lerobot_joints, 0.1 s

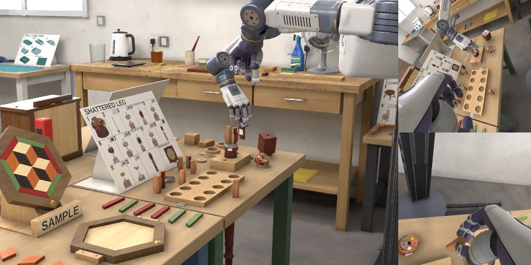R joints 84 29 -110 87 119 -65 -74, 447 -91 170, -9 -22 -97, -56 82 -13, 8, tips 16 34 124, 24 59 125, 7 57 126, -11 43 56, -22 42 51. L joints 50 90 -46 117 -61 68 131, 401 332 368, 0 0 -100, -31 95 0, 23, tips 16 -21 107, 17 -73 108, 6 -44 74, -10 -40 66, -21 -39 59. Torso joints 817. Base. Camera 331 1825 587, 14 -96 -23, -99 -14 0
{"right_j1.pos": 83.7, "right_j2.pos": 28.8, "right_j3.pos": -110.4, "right_j4.pos": 87.5, "right_j5.pos": 119.3, "right_j6.pos": -65.5, "right_j7.pos": -73.8, "right_grip.pos": 9, "right_thumb_x.pos": 15.6, "right_thumb_y.pos": 34.4, "right_thumb_z.pos": 124.0, "right_index_x.pos": 23.8, "right_index_y.pos": 58.9, "right_index_z.pos": 125.3, "right_middle_x.pos": 6.7, "right_middle_y.pos": 56.6, "right_middle_z.pos": 125.7, "right_ring_x.pos": -10.6, "right_ring_y.pos": 43.2, "right_ring_z.pos": 56.2, "right_little_x.pos": -22.0, "right_little_y.pos": 41.6, "right_little_z.pos": 51.1, "left_j1.pos": 49.9, "left_j2.pos": 90.2, "left_j3.pos": -45.9, "left_j4.pos": 117.4, "left_j5.pos": -60.8, "left_j6.pos": 67.6, "left_j7.pos": 130.8, "left_grip.pos": 24, "left_thumb_x.pos": 16.2, "left_thumb_y.pos": -20.8, "left_thumb_z.pos": 106.7, "left_index_x.pos": 16.8, "left_index_y.pos": -73.4, "left_index_z.pos": 107.5, "left_middle_x.pos": 6.0, "left_middle_y.pos": -43.7, "left_middle_z.pos": 74.4, "left_ring_x.pos": -10.0, "left_ring_y.pos": -40.3, "left_ring_z.pos": 65.8, "left_little_x.pos": -21.2, "left_little_y.pos": -39.0, "left_little_z.pos": 59.3, "t1.pos": 817.2, "forward.pos": 0.0, "left.pos": 0.0, "turn_left.pos": 0.0}

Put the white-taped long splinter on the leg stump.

{"right_j1.pos": 83.3, "right_j2.pos": 25.3, "right_j3.pos": -110.8, "right_j4.pos": 81.5, "right_j5.pos": 119.0, "right_j6.pos": -72.9, "right_j7.pos": -86.8, "right_grip.pos": 0, "right_thumb_x.pos": 15.6, "right_thumb_y.pos": 42.1, "right_thumb_z.pos": 121.9, "right_index_x.pos": 22.7, "right_index_y.pos": 54.0, "right_index_z.pos": 123.3, "right_middle_x.pos": 6.4, "right_middle_y.pos": 53.5, "right_middle_z.pos": 124.4, "right_ring_x.pos": -10.8, "right_ring_y.pos": 43.4, "right_ring_z.pos": 55.9, "right_little_x.pos": -21.6, "right_little_y.pos": 41.6, "right_little_z.pos": 51.1, "left_j1.pos": 50.2, "left_j2.pos": 90.2, "left_j3.pos": -45.6, "left_j4.pos": 117.3, "left_j5.pos": -60.6, "left_j6.pos": 68.0, "left_j7.pos": 131.1, "left_grip.pos": 23, "left_thumb_x.pos": 16.6, "left_thumb_y.pos": -20.4, "left_thumb_z.pos": 105.8, "left_index_x.pos": 16.8, "left_index_y.pos": -73.2, "left_index_z.pos": 107.5, "left_middle_x.pos": 6.6, "left_middle_y.pos": -43.9, "left_middle_z.pos": 73.9, "left_ring_x.pos": -10.1, "left_ring_y.pos": -40.2, "left_ring_z.pos": 65.6, "left_little_x.pos": -20.9, "left_little_y.pos": -39.0, "left_little_z.pos": 59.3, "t1.pos": 814.3, "forward.pos": 0.0, "left.pos": 0.1, "turn_left.pos": 0.0}
